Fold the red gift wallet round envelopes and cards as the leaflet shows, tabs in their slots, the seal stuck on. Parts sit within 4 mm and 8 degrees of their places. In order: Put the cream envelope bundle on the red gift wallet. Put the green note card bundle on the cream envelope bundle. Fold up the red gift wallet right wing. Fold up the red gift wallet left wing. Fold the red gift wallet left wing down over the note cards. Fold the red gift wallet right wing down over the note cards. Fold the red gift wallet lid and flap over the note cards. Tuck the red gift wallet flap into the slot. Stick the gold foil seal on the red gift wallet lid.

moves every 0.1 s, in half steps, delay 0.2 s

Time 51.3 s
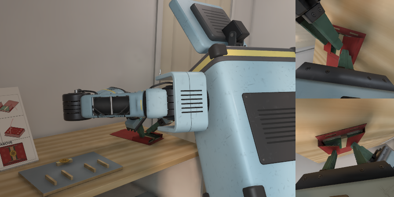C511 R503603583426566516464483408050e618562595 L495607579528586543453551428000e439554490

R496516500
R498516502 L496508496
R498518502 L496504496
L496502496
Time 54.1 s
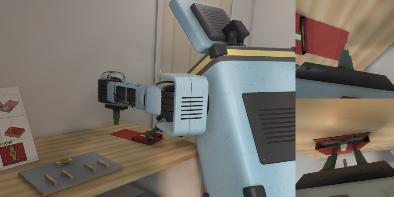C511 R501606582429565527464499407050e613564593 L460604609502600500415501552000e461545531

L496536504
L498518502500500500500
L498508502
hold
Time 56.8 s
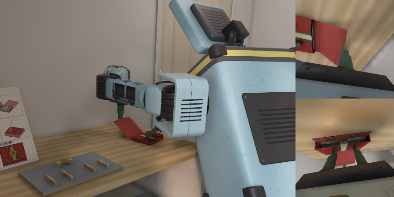C511 R501606582429565527464499407050e613564593 L466594606499600501416499555000e460541530

L485490511493500489500
L468516523491500487500
L461546527491500487500
L464564523498500496500
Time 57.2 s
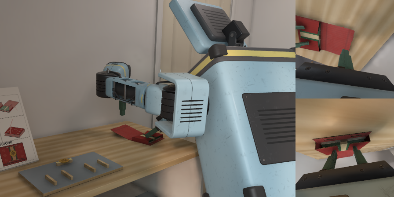C511 R501606582429565527464499407050e613564593 L467589606503600498417504555000e461539530

L472570518504500504500
L485566509503500506500
L500560502500500502500
L502540500
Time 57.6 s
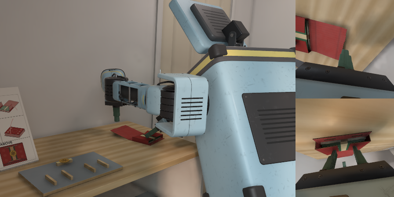C511 R501606582429565527464499407050e612564593 L460601610507600495417508555000e468545537

hold
hold
hold
hold
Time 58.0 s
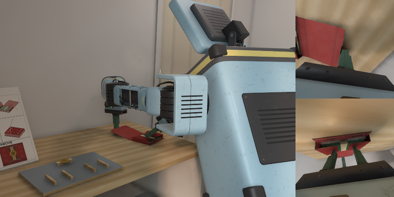C511 R501606582429565527464499407050e613564593 L461610610506600495417508555000e468550537

L506514497498500496500e498500496
L511522493497500494500
L511504493497500494500
L513478491497500494500
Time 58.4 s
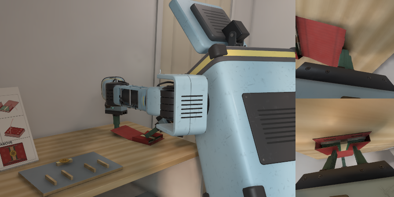C511 R501606582429565527464499407050e613564593 L462611610508600495417509555000e468550537

L521458488495500491500
L528448484491500489500
L532442481489502485500
L540442476488502481500
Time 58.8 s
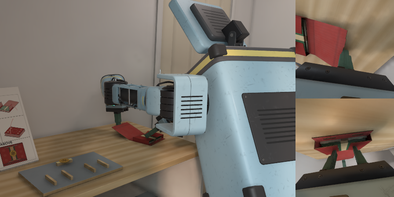C511 R501606582429565527464499407050e612564593 L464605608513599492417515554000e467548536

L551444467482500474500
L558450461479500470500
L560462461481500470500e492496495
L560478461484500474500
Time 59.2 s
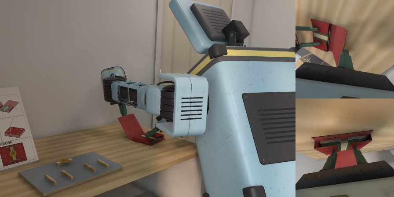C511 R501606582429565527464499407050e612564593 L474593601528594481421534552000e466544536

L560498463490500483500
L553518465493500491500
L530542483495500493500
L502560500497500494500
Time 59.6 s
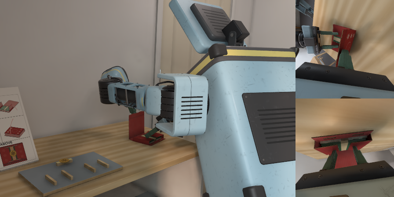C511 R501606582429565527464499407050e612564593 L487589593542586472428550548000e463545532

L487570509500500500500
L485562511507500511500
L487558511512500519500e493510491
L487552509514500523500e487502485
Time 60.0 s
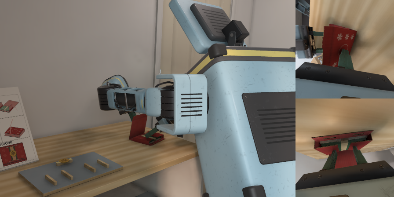C511 R501606582429565527464499407050e612564593 L488601592543586472428551547000e462552531

L487542507516500524500
L489532505514500521500
L494534501508500517500
L496532498501500508500
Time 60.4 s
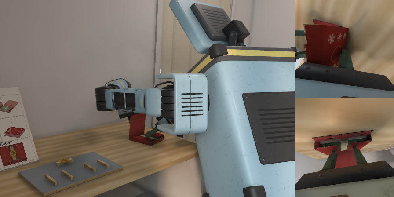C511 R502606582429565527464499407050e612564593 L486608594529594482422534552000e460553529

L498528496496500500500
L499522494492500495500
L501516492492500495500
L503512492492500497500
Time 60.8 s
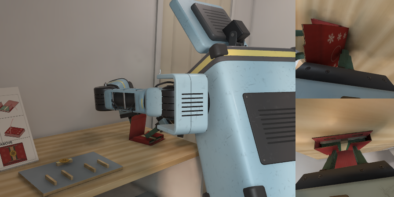C511 R502606582429565527464499407050e613564593 L487608594529594483422533553000e459553528

L507510491492500495500
L511506487492500495500
L513506485
L513504489
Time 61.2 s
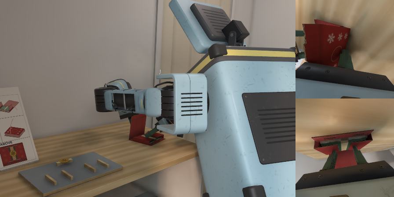C511 R501606582429565527464499407050e612564593 L487608593533592480423539551000e459553528

L509502493
L507500495
L507498495
L509496495
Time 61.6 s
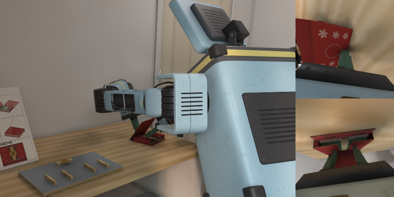C511 R501606582429565527464499407050e612564593 L490608591534592478423540550000e459554527

L507500495500502502500
L504504498504502504500
hold
L502502500
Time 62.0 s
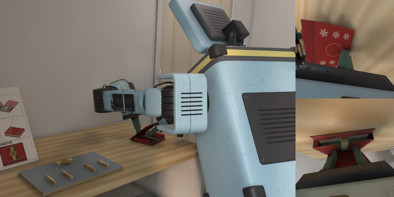C511 R501606582429565527464499407050e612564593 L491608590532592479423539551000e458554527

hold
R502518502
hold
hold
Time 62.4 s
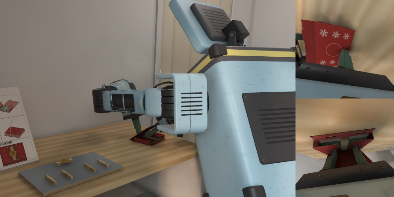C511 R501606582429565527464499407050e612564593 L491609590531593480423537551000e458554526

R502516500513500491500 L496500500507498513500
R502514498523502486500 L492500497516496526500
R502514496517512488500 L490500499519498530500
R506516499507522493500 L490504503518500528500e489480489
R508518499501526494500 L487508507514500523500
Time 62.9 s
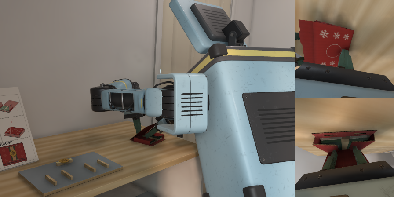C511 R501605582432565535462510408050e610562593 L490608590520597488418523553000e456552524

R508518499498526496500 L485512509512500521500
R504520500494518499500 L485514511509500515500
R502524502488506501500 L485514511505500509500
R502526504486500503500 L489516507504500504500
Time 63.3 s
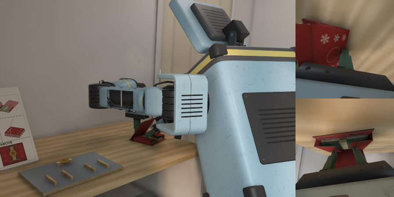C511 R503605581439565546446510416050e605564590 L488610591503600498416503554000e454549523

R504528502488500501500 L494516503
R504526500492500497500 L496512502
R502524500496500496500 L498508502
hold
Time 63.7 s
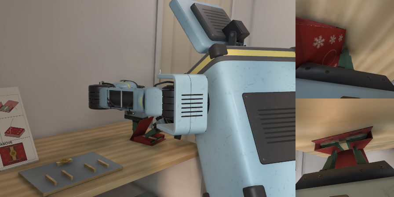C511 R503606582436565541445500416050e608566591 L486612592500600500416500554000e454550522

hold
hold
hold
hold
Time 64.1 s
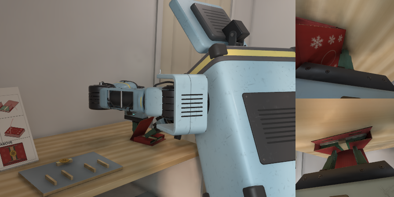C511 R502606582436565541445499416050e608566591 L486613592500600500416500554000e454551523

L502502498
L504502496
L506500497496500498500
L504498498495500493500
L506496499495500491500
L508492497495500491500
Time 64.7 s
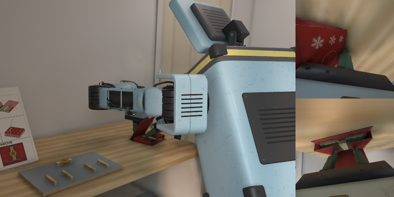C511 R502606582436565541445499416050e608566591 L487613592501600500416501554000e454551523

L511492495491500487500
L513492495489500485500
L515492493491500485500
L513492495495500489500
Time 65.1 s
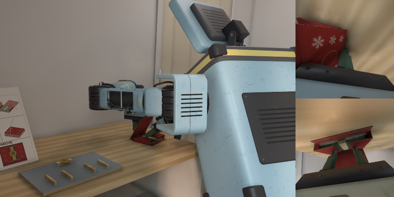C511 R502606582436565541445499416050e608566591 L487612591507600495416508553000e455551523

L511496495497502494500
hold
hold
L506502499498500498500
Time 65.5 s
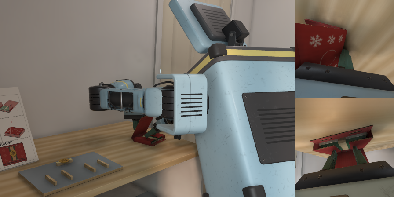C511 R502606582436565541445499416050e608566591 L489610590513599492417516553000e455551523

hold
hold
hold
L510500497498500496500
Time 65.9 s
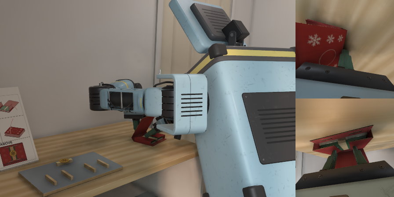C511 R502606582436565541445499416050e608566591 L489610590514599491417516553000e455551523

L515498493497500494500
L519500492495502491500
L519502492495502491500
L517502492495500491500
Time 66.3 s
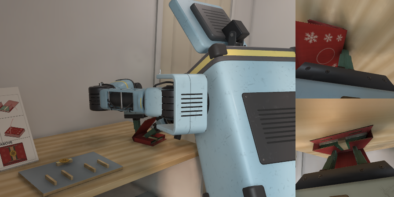C511 R502606582436565541445499416050e608566591 L490609590515598491417518553000e455551523

L517500492493500489500
L513498493491500487500
L513496495490502483500
L513492495490502483500
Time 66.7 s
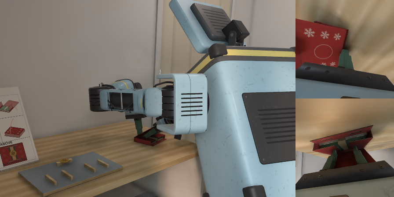C511 R503606581436565541446499416050e608566591 L492609588520597487418524552000e455552523

L513490495491502485500
L510492497495502491500
L508496499500500500500
L508498499503500506500e496488498
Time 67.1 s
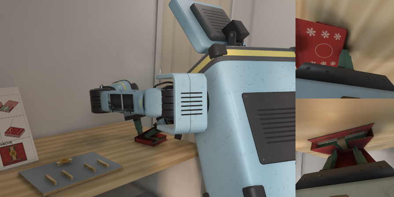C511 R503606581436565541446499416050e608566591 L493609588529594482421534550000e456554524

L508500499505502507500
hold
L508502499500500500500
L508502499498500498500
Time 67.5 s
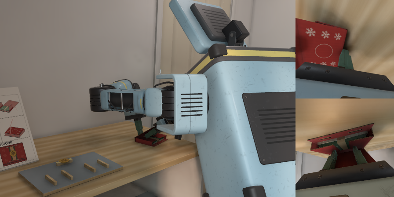C511 R503606581436565541446499416050e608567591 L493609588524596485419529552000e455552523

hold
hold
R502524504504502502500 L510502497
R502522502509502509500 L511500495
